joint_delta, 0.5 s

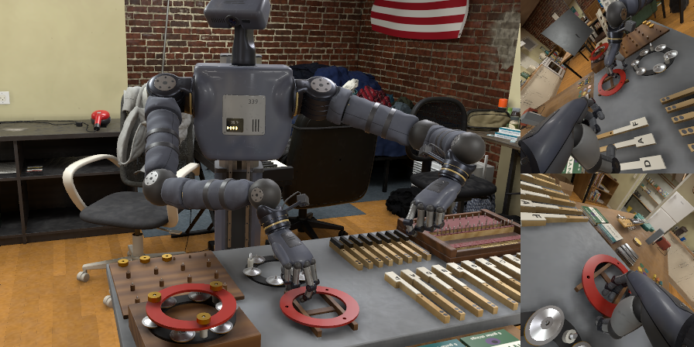R joints 52 2 -59 72 30 -66 24, 602 95 22, 0 0 -100, 84 55 0, 37, tips 15 21 124, 24 73 125, 6 73 125, -10 40 66, -21 39 60. L joints 55 63 -46 79 102 -75 -53, 559 385 132, 0 0 -100, -50 87 0, 31, tips 16 -15 107, 16 -79 108, 6 -44 74, -9 -40 66, -21 -39 59. Torso joints 673. Base. Camera 1655 -98 584, -96 9 -27, 9 100 3

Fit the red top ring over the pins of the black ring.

R500500500500500499500472t500508499i499494499m500494499r500500500l500500500 L500500500500500500500499t500500500i500500500m500500500r500500500l500500500 B500500500
